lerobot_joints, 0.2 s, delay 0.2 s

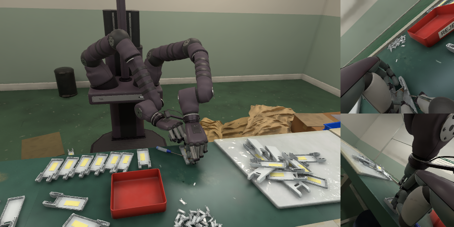R joints -41 70 -15 86 -1 -43 -1, 733 221 14, 54 40 -74, 60 43 67, 0, tips 22 47 89, 16 42 141, 7 35 80, -9 32 71, -22 31 63. L joints 19 57 23 61 117 -26 -154, 815 223 3, 12 1 -99, -99 -1 -12, 5, tips 17 -26 123, 16 -56 123, 7 -35 79, -9 -33 70, -22 -32 62. Torso joints 393. Camera 1470 -10 574, -86 19 -47, 20 98 3
{"right_j1.pos": -40.8, "right_j2.pos": 70.2, "right_j3.pos": -14.8, "right_j4.pos": 85.7, "right_j5.pos": -1.5, "right_j6.pos": -42.8, "right_j7.pos": -1.4, "right_grip.pos": 0, "right_thumb_x.pos": 21.7, "right_thumb_y.pos": 46.5, "right_thumb_z.pos": 89.3, "right_index_x.pos": 15.5, "right_index_y.pos": 42.5, "right_index_z.pos": 140.6, "right_middle_x.pos": 6.8, "right_middle_y.pos": 35.4, "right_middle_z.pos": 80.0, "right_ring_x.pos": -9.0, "right_ring_y.pos": 32.4, "right_ring_z.pos": 70.5, "right_little_x.pos": -22.4, "right_little_y.pos": 31.4, "right_little_z.pos": 63.0, "left_j1.pos": 19.4, "left_j2.pos": 57.2, "left_j3.pos": 23.3, "left_j4.pos": 60.8, "left_j5.pos": 117.4, "left_j6.pos": -26.4, "left_j7.pos": -153.7, "left_grip.pos": 4, "left_thumb_x.pos": 16.8, "left_thumb_y.pos": -25.7, "left_thumb_z.pos": 123.0, "left_index_x.pos": 16.4, "left_index_y.pos": -56.0, "left_index_z.pos": 122.9, "left_middle_x.pos": 6.5, "left_middle_y.pos": -34.5, "left_middle_z.pos": 79.3, "left_ring_x.pos": -9.2, "left_ring_y.pos": -32.5, "left_ring_z.pos": 70.0, "left_little_x.pos": -21.8, "left_little_y.pos": -31.7, "left_little_z.pos": 62.3, "t1.pos": 393.0}

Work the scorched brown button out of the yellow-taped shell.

{"right_j1.pos": -40.5, "right_j2.pos": 71.3, "right_j3.pos": -14.7, "right_j4.pos": 85.5, "right_j5.pos": -1.4, "right_j6.pos": -41.6, "right_j7.pos": -1.5, "right_grip.pos": 0, "right_thumb_x.pos": 21.6, "right_thumb_y.pos": 46.4, "right_thumb_z.pos": 89.3, "right_index_x.pos": 20.5, "right_index_y.pos": 18.5, "right_index_z.pos": 127.6, "right_middle_x.pos": 6.8, "right_middle_y.pos": 35.5, "right_middle_z.pos": 79.9, "right_ring_x.pos": -9.0, "right_ring_y.pos": 32.4, "right_ring_z.pos": 70.4, "right_little_x.pos": -22.2, "right_little_y.pos": 31.2, "right_little_z.pos": 63.0, "left_j1.pos": 19.4, "left_j2.pos": 57.4, "left_j3.pos": 23.6, "left_j4.pos": 60.2, "left_j5.pos": 117.7, "left_j6.pos": -26.6, "left_j7.pos": -154.2, "left_grip.pos": 0, "left_thumb_x.pos": 16.1, "left_thumb_y.pos": -31.2, "left_thumb_z.pos": 120.6, "left_index_x.pos": 16.2, "left_index_y.pos": -55.4, "left_index_z.pos": 122.7, "left_middle_x.pos": 6.1, "left_middle_y.pos": -35.2, "left_middle_z.pos": 79.4, "left_ring_x.pos": -9.3, "left_ring_y.pos": -32.5, "left_ring_z.pos": 70.1, "left_little_x.pos": -21.8, "left_little_y.pos": -31.7, "left_little_z.pos": 62.4, "t1.pos": 392.2}
